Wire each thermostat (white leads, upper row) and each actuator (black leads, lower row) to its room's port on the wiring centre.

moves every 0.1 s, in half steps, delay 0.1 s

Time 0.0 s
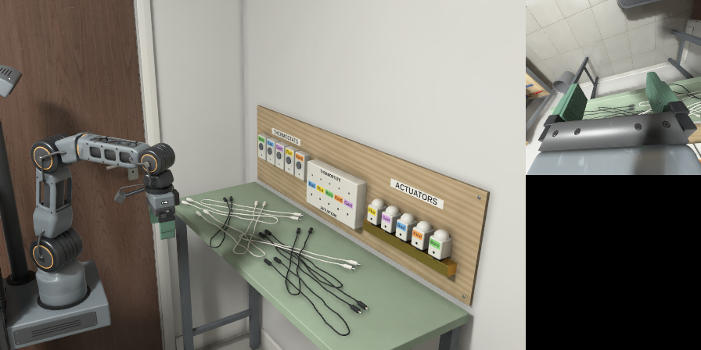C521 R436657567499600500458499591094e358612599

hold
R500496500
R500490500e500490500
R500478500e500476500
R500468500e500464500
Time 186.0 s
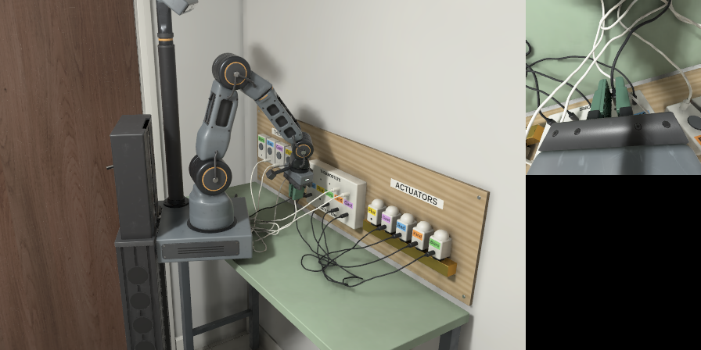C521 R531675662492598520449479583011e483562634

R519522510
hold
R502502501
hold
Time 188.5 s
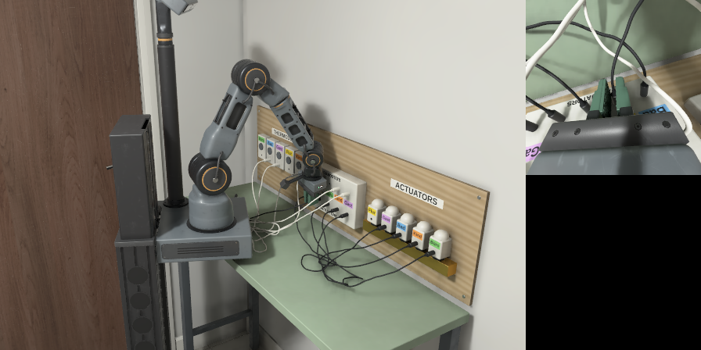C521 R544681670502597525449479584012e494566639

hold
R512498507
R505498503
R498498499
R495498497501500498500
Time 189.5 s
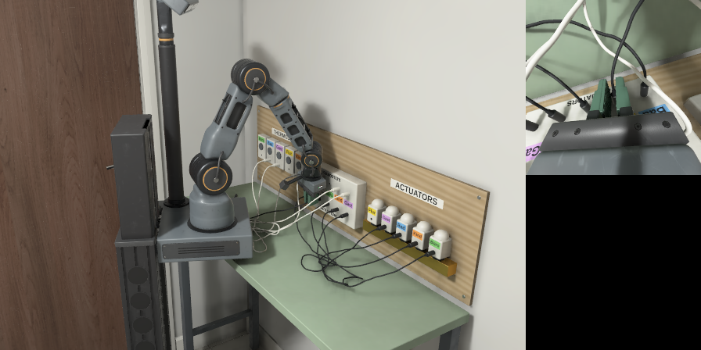C521 R544682670503597526449479584011e494566638

hold
hold
hold
hold
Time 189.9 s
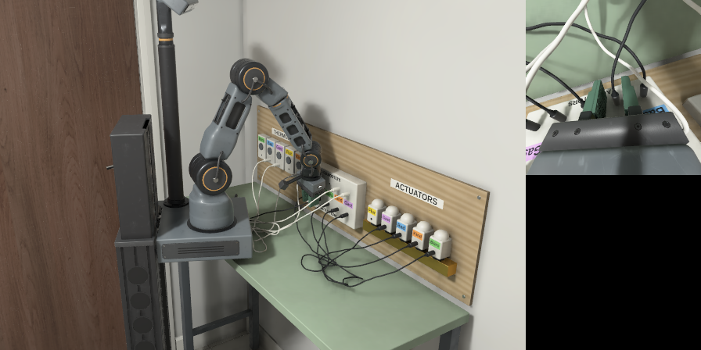C521 R543681669503597526449479584026e493566638

hold
R488482495
R474464486
R452448473
R435442471500496500500
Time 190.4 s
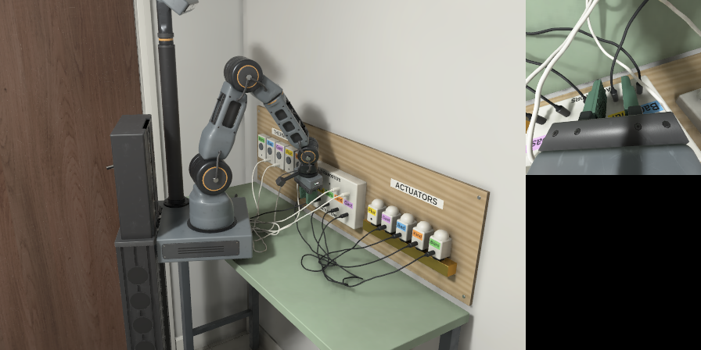C521 R539676667503596526449479584026e489564636

R433432502496488501500
R435430545494478501500
R431448579492470500500
R424470593492464500500
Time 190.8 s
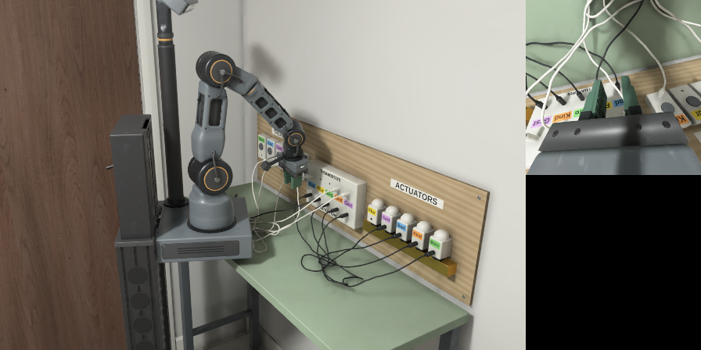C521 R526663671501597524441482578026e470559630

R419486598490460500500
R415494599491460498500
R415500599491460498500
R416500601491462498500
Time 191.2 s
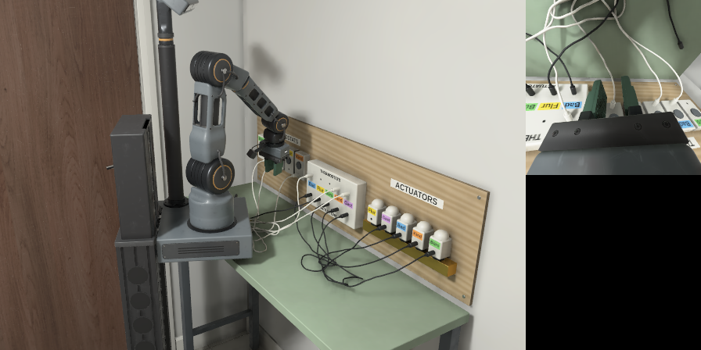C521 R507660693497599515419489558026e467559632

R418502602491462498500
R418502602493460496500
R420508602495460495500
R424518603495462495500
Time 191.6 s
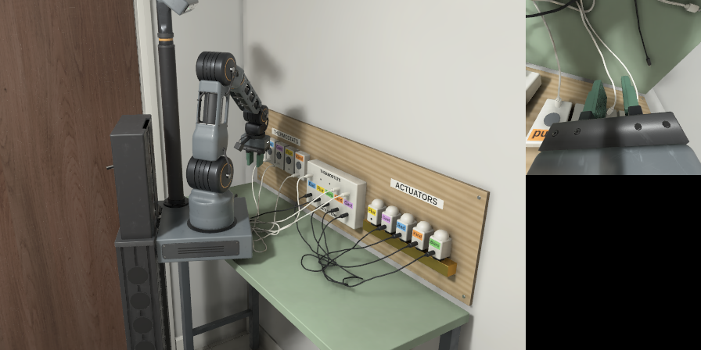C521 R493660711497600509407494537026e469560641

R431544595495464495500
R437570586495470497500
R448596566497476497500
R463608550497482497500
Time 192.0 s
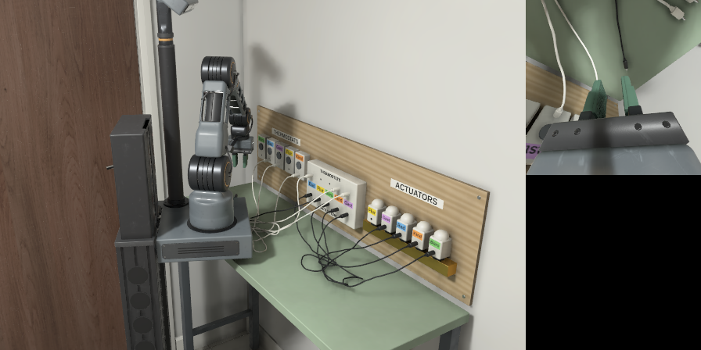C521 R478674730499600504401499513026e469569665

R476602535500486498500
R483586525500490500500
R487562515500494500500
R492542508
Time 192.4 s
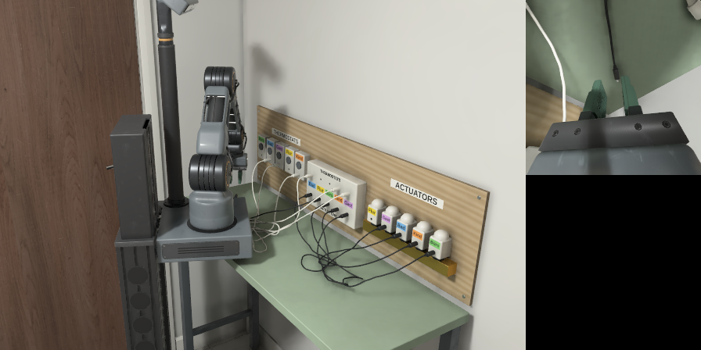C521 R475690736500600502400500506026e469576676

R497520505
hold
hold
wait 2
R500518502
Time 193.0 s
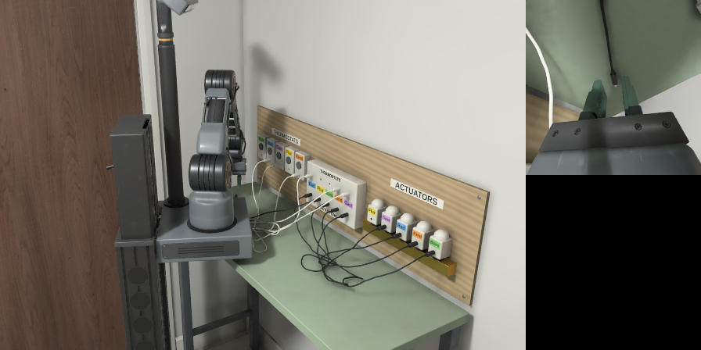C521 R474694736500600502400500505026e468580680

R503538503500502500500
R503554503
R503554503500502500500
R500544502
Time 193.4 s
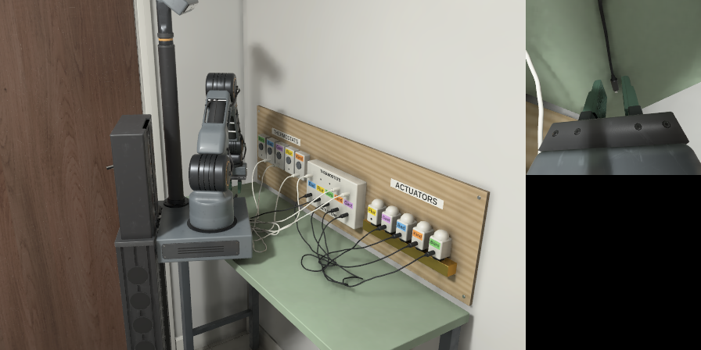C521 R474701737500600502400500506026e469584684

R500530502
R500516500
hold
hold
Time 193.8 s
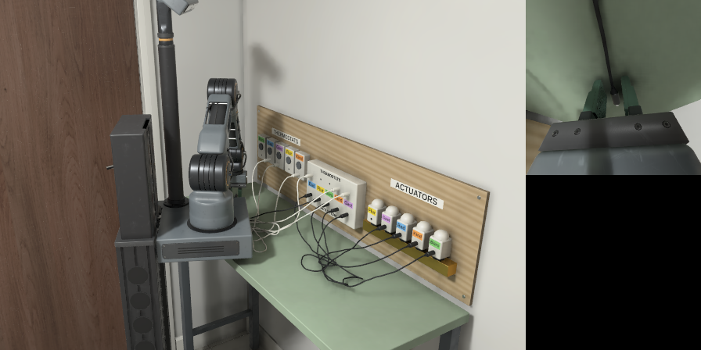C521 R475708737500600502400500506026e469588688

hold
hold
hold
hold
R500500500500500500473
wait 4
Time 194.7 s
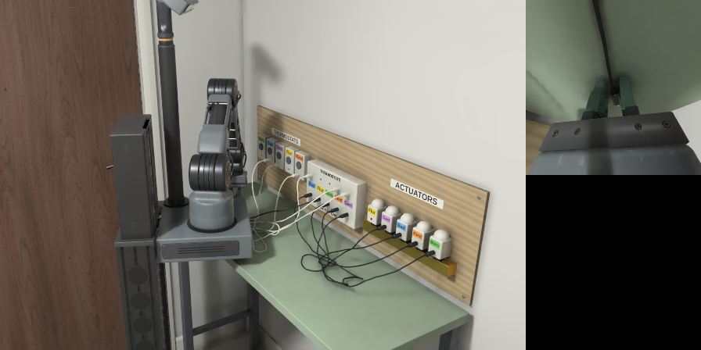C521 R475708737500600502400500506017e469588688

hold
hold
hold
R500486500
R500466498
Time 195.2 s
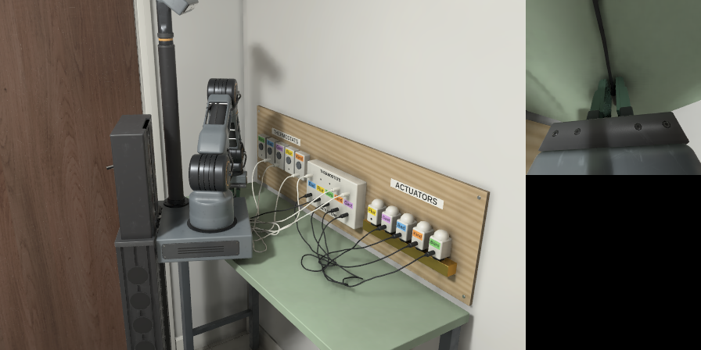C521 R475707737500600502400500506011e469587687

R501438496
R504412491500502500500
R513398478500504500500
R526396456500508500500
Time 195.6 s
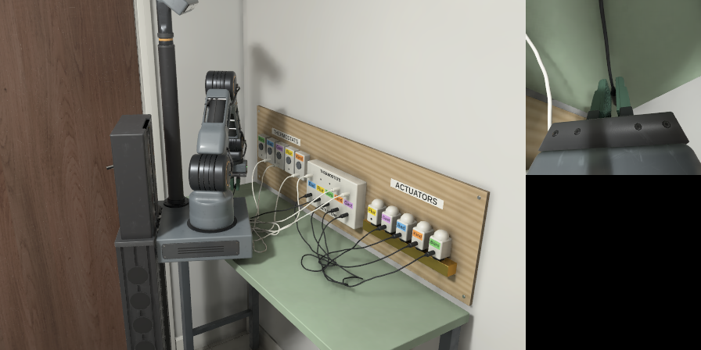C521 R475693736500600503400500507011e469581681

R542406436500512500500
R554418417498516500500
R562428407498520500500
R564436402498522500500
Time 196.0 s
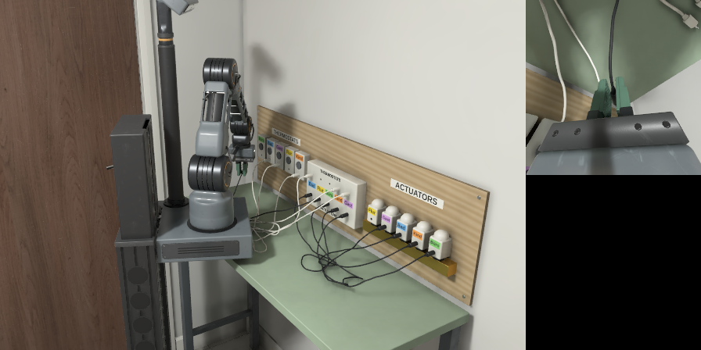C521 R484674722500600503401499517011e470568663

R567446397498522499500
R571456394498520499500
R572466392500522498500
R574474389498522500500
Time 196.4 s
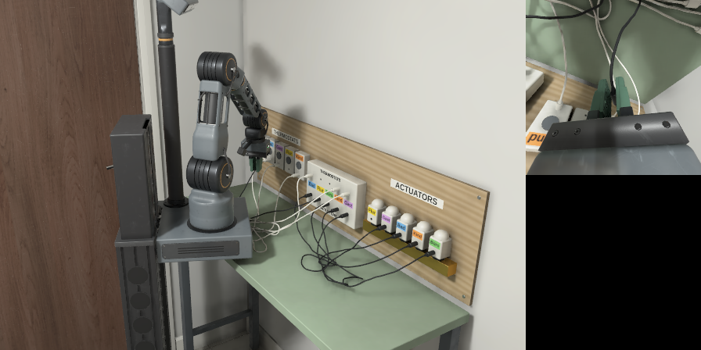C521 R498663701500600503405499531011e469561642

R573484387498522500500
R575494387498524499500
R575498387498524499500
R575500387498524499500
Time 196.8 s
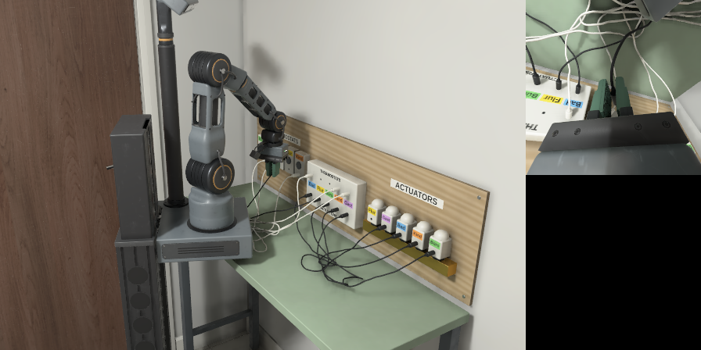C521 R513660678501600503412499547011e465559630

R575502387498524499500
R577502386498524499500
R575502387498522499500
R577504386498522499500
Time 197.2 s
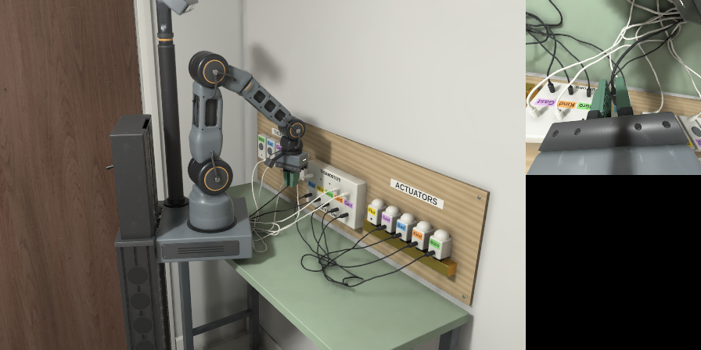C521 R528660655501600503421499561011e465559628

R575506387498524500500
R577508386500524500500
R577512384500524498500
R575514385498522499500
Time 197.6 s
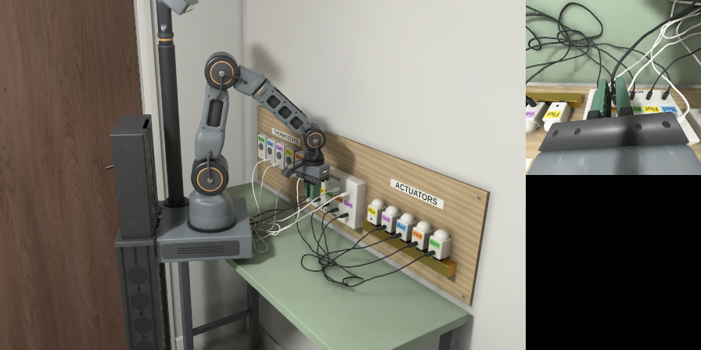C521 R543661632501600503432498573011e474560628

R578520390498522499500
R582526398498522500500
R580536423498518500500
R575544463498512499500
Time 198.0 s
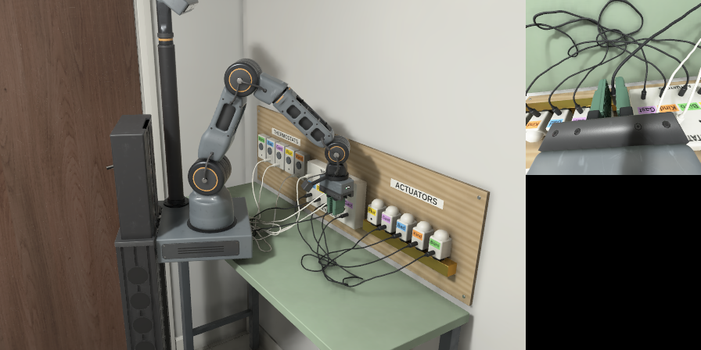C521 R559666611501600503444498583011e490564623

R561544495
R544536510500502498500
R525522508
hold
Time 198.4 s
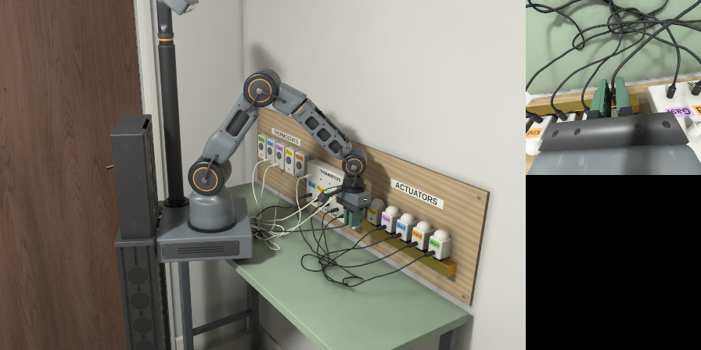C521 R570674609502600502448499585011e503570620

R502502501500500500500
hold
hold
hold
hold
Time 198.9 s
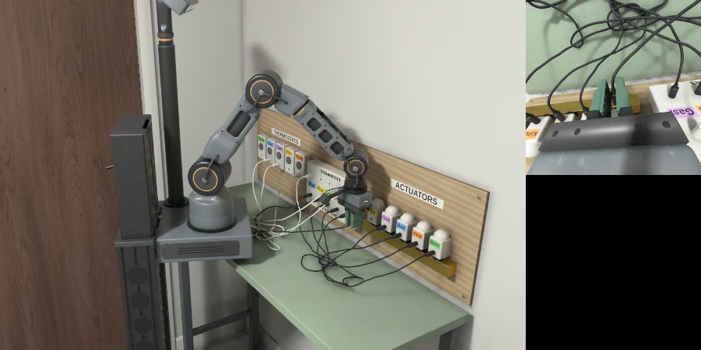C521 R571674610502600502448499585011e504571620

hold
R515500511
R531500519
R534500521
R527500516
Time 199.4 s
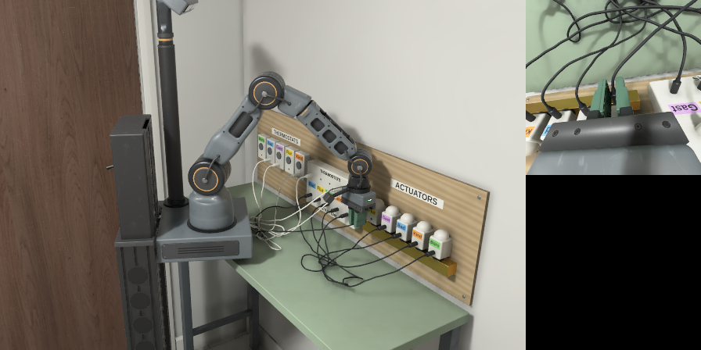C521 R575674612501600502448499585011e506572620

R519498512
R519498510
R521498511
R524498515
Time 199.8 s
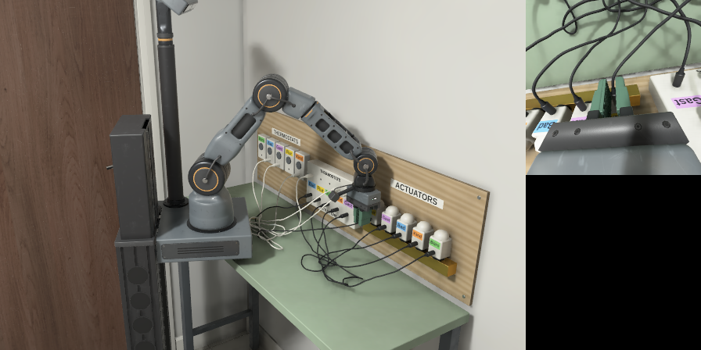C521 R578674614500600502448499585011e509574621

hold
R516500508
R515500509
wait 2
R505500503
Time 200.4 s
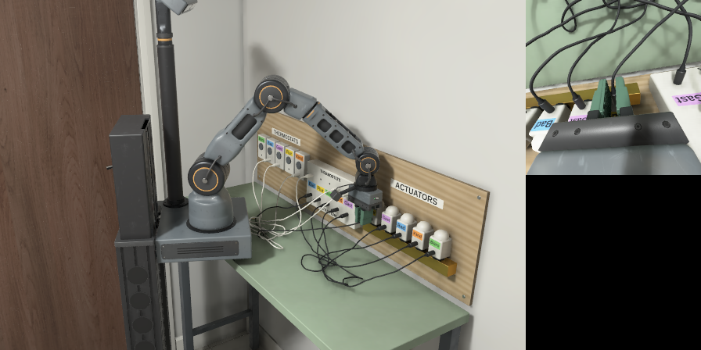C521 R579674615500600501448499586011e511575622

R498500499
R495500497
R495498497
hold
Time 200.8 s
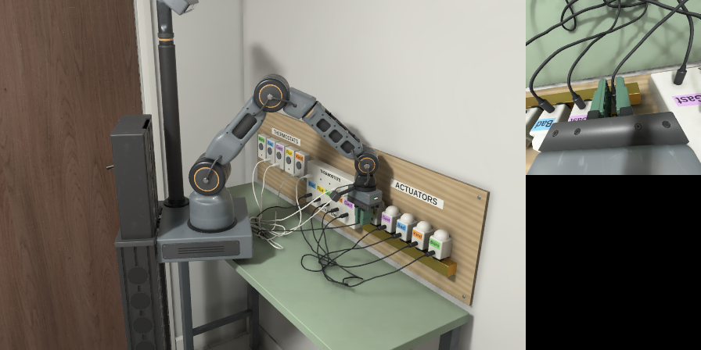C521 R579674615502600502448500585011e510574622

R495498497
hold
hold
R495498497500500500515
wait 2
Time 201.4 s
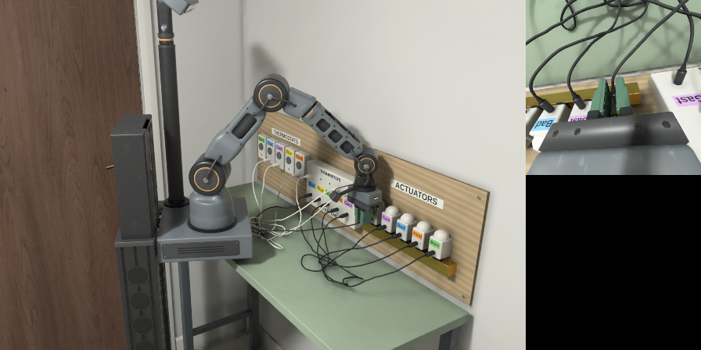C521 R579674615502600502448499585011e509574621

hold
hold
R500500502
R496494499
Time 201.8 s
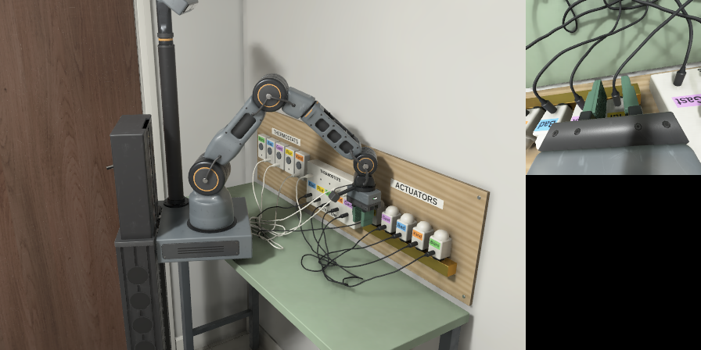C521 R578674614502600502448499585026e509574621

R488480493
R476468485
R461460477
R454462472
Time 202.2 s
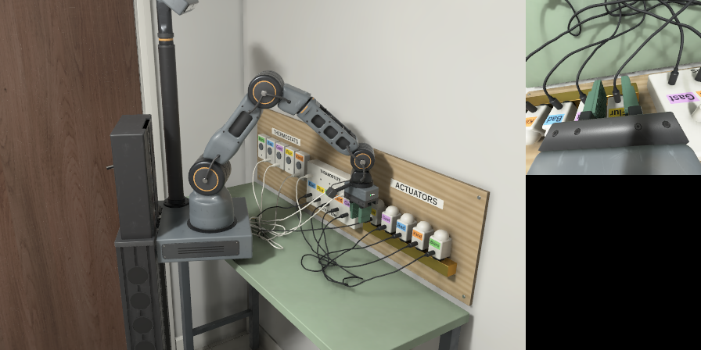C521 R574670612502600502448500585026e506572621

R455466474
R464474478
R473482484
R485490491
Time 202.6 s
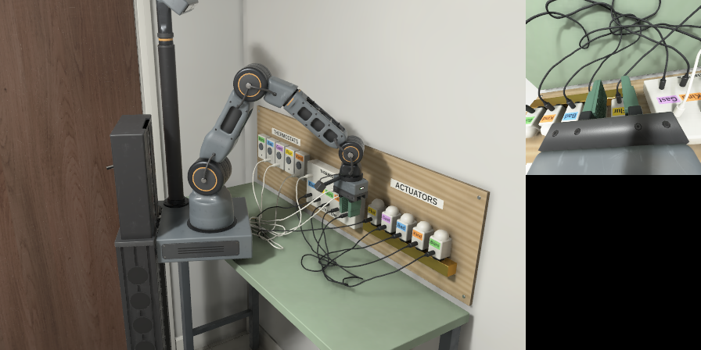C521 R566663607502600502448500585026e496567620

hold
hold
hold
B496500500
B486500500
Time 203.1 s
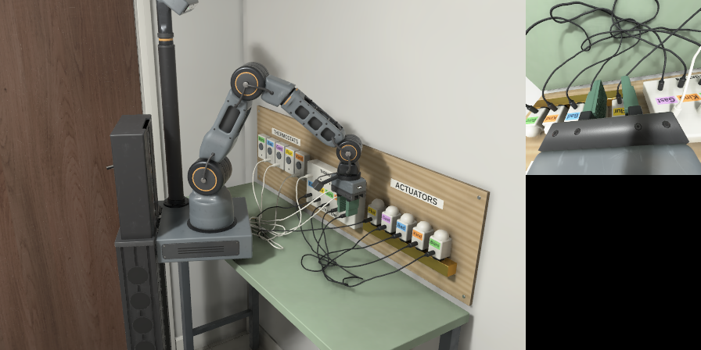C521 R565662606502600502448499585026e494566620

B471500500
B457500500
R496498499 B446500500
B441500500
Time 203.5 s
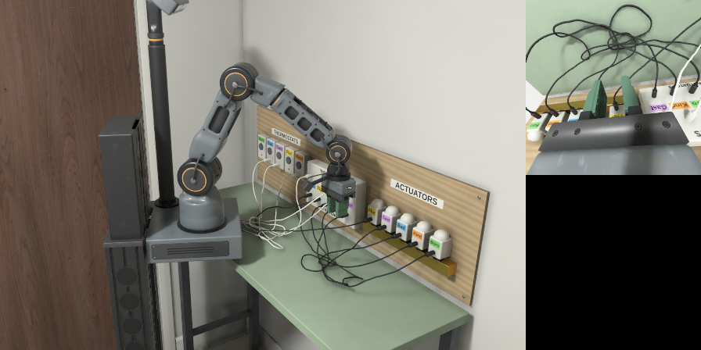C521 R554662605502600502448499585026e484566619

B440500500
B445500500
B454500499
B467500499
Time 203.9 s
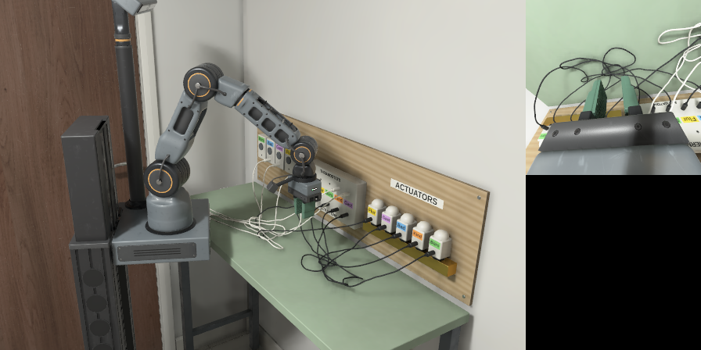C521 R530662603502600502448499585026e460566617

B482500500
hold
hold
hold
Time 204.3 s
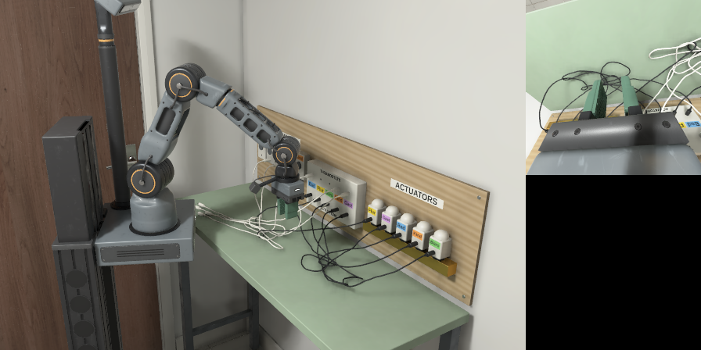C521 R521662602502600502448499585026e451566616

hold
hold
hold
R488506519500492500500
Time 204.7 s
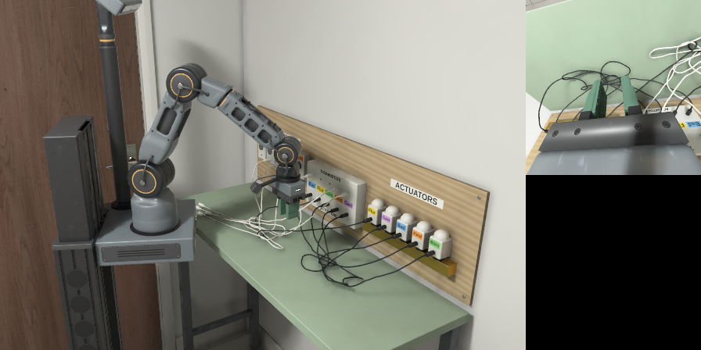C521 R521662602502600502448499585026e451566616

R473510540500482500500
R457516566500470500500
R446522583500462500500
R438528598500456500500
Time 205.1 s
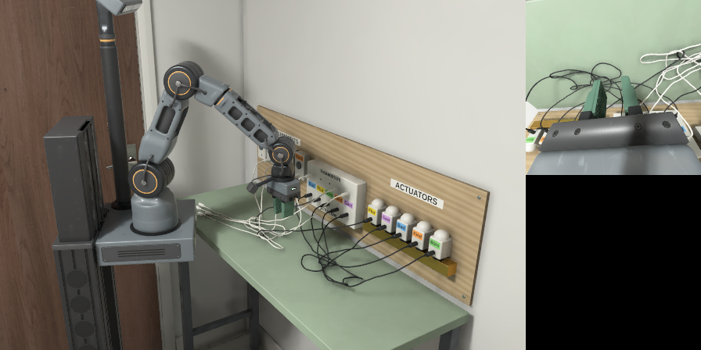C521 R516664609502600502438499579026e448564618

R431528605500454500500
R428528610502452500500
R428530610502450500500
R428530610500450502500
